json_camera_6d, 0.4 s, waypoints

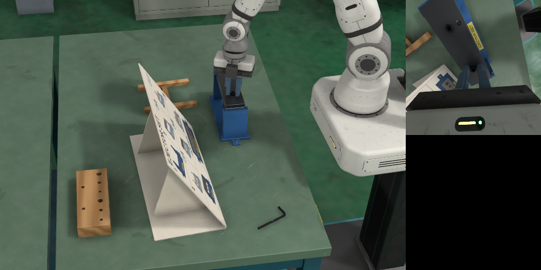R 89 -131 1997, 0 75 66, 97 16 -18, 18. Base. Camera 2195, 1 -75 -66
{"arm": {"position": [0.089, -0.131, 1.997], "rotation": [0.238, -0.637, 0.734, 0.971, 0.159, -0.177], "gripper": 0.018}, "base": [0.000, 0.000, 0.000]}

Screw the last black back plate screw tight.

{"arm": {"position": [0.089, -0.131, 1.997], "rotation": [-0.620, -0.518, 0.589, 0.784, -0.402, 0.472], "gripper": 0.018}, "base": [0.000, 0.000, 0.000]}
